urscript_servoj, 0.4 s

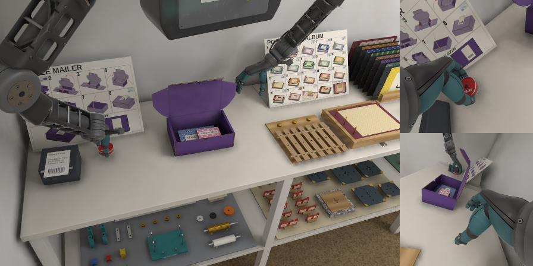R joints 1 76 -71 97 -22 31 55, 172 -317 120, -16 25 -95, 38 91 18, 83, tips 15 -2 125, 21 95 126, 4 96 126, -12 97 122. L joints -33 54 -39 100 128 24 -83, 184 299 43, 1 -1 -100, -97 22 -1, 49, tips 16 -15 125, 21 -79 126, 4 -79 125, -12 -74 122. Torso joints 763. Base. Camera -752 426 908, 66 -36 -66, -46 -89 3
servoj([0.0238, 1.3295, -1.2333, 1.6890, -0.3800, 0.5342, 0.9554]) # right
rq_move(35) # right
set_thumb([0.015, -0.002, 0.125]) # right
set_index([0.021, 0.095, 0.126]) # right
set_middle([0.004, 0.096, 0.126]) # right
set_ring([-0.012, 0.097, 0.122]) # right
servoj([-0.5822, 0.9339, -0.6886, 1.7502, 2.2341, 0.4220, -1.4544]) # left
rq_move(124) # left
set_thumb([0.016, -0.015, 0.125]) # left
set_index([0.021, -0.079, 0.126]) # left
set_middle([0.004, -0.079, 0.125]) # left
set_ring([-0.012, -0.074, 0.122]) # left
set_torso([0.763])
set_base([0.000, 0.000, 0.0000])

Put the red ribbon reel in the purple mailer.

servoj([0.0233, 1.3310, -1.2330, 1.6899, -0.3793, 0.5345, 0.9550]) # right
rq_move(33) # right
servoj([-0.6152, 1.0321, -0.7786, 2.0273, 2.3677, 0.6056, -1.6454]) # left
rq_move(163) # left
set_thumb([0.016, -0.032, 0.122]) # left
set_index([0.020, -0.069, 0.124]) # left
set_middle([0.004, -0.073, 0.124]) # left
set_ring([-0.012, -0.073, 0.122]) # left
set_base([0.000, 0.000, 0.0004])
